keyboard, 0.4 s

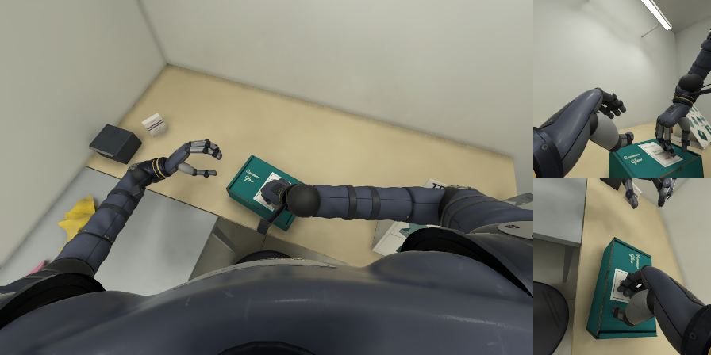R 25 659 210, 10 99 -9, -61 14 78, 27, tips 15 26 124, 21 69 126, 4 68 125, -13 68 122, -28 70 110. L -150 562 303, 94 33 -11, -34 77 -55, 41, tips 15 -19 124, 21 -75 125, 4 -75 125, -12 -76 122, -27 -77 109. Base. Head -7 65. Camera 764, 0 91 42, 100 0 0

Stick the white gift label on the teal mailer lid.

R> d1 f8 s1 x1
